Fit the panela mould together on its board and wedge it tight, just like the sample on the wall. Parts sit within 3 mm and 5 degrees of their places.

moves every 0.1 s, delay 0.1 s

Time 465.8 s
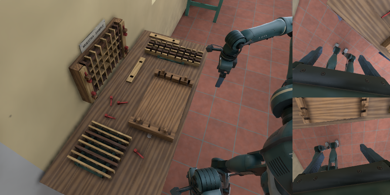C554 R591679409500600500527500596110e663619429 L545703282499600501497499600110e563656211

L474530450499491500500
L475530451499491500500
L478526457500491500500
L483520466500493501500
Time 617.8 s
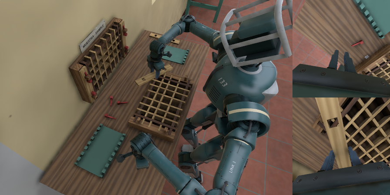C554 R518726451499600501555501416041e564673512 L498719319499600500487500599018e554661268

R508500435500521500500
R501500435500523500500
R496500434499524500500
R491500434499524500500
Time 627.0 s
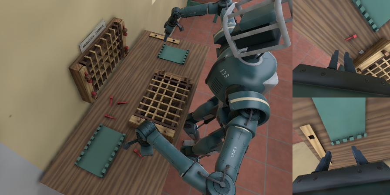C554 R541734558480598508462500408062e624661537 L502719332499600500487500599018e558661281

R507508565502500503500
R502520554502500502500
R497533540
R493539524
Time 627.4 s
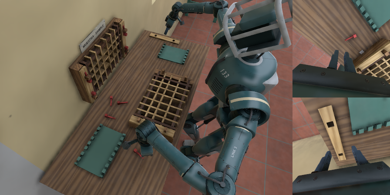C554 R543740583477597509462500408062e619664538 L502719332499600500487500599018e558661281

R492537512501500500500e473513499
R494523503
hold
R500501499
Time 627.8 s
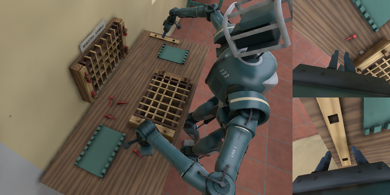C554 R541752588477597510462500408062e608670538 L502719332499600500487500599018e558661281

hold
R499502499
R500509498
R502516497
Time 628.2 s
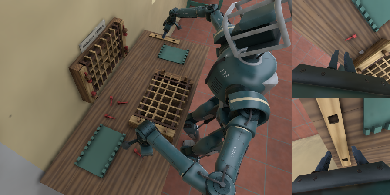C554 R541753587477597510462500408062e608670538 L502719332499600500487500599018e558661281

R501519499
R499517500
R499510500
hold
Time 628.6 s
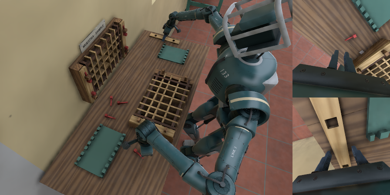C554 R541760587477597509462500408062e605672537 L502719332499600500487500599018e558661281

hold
R501500500500500500460
R500500500500500500460
R500500500500500500460
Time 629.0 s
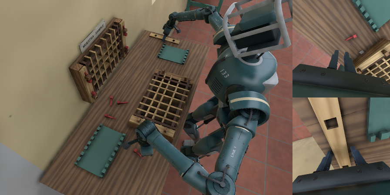C554 R541760587477597510462500408051e605673537 L502719332499600500487500599018e558661281

R500500500500500500460
R500500500500500500490
R500500500500500500490
R500500500500500500490
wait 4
R500484500
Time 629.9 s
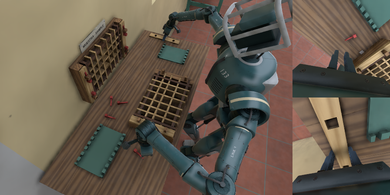C554 R541760587477597510462500408041e605673537 L502719332499600500487500599018e558661281

R500466500
R500447501
R500439497500498500500
R501441485500489500500
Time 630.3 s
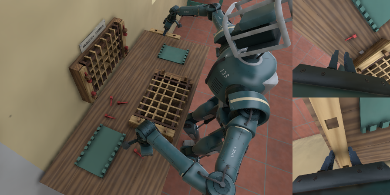C554 R541744587477597510462501407041e610668538 L502719332499600500487500599018e558661281

R501450470500478500500
R502469457499468500500
R502486449499461500500
R502498445499458500500
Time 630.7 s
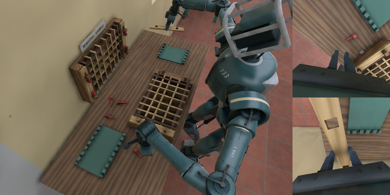C554 R542727574475597502495501400041e621663538 L502719332499600500487500599018e558661281

R503500444499459500500
R504501444499459500500
R504501444499459500500
R504501445499459499500
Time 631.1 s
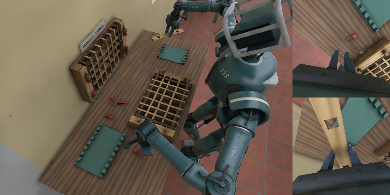C554 R543726552478597488552501414041e627661537 L502719332499600500487500599018e558661281

R505501445499459499500
R505501445499458500500
R505501446499459500500
R505500447500460500500
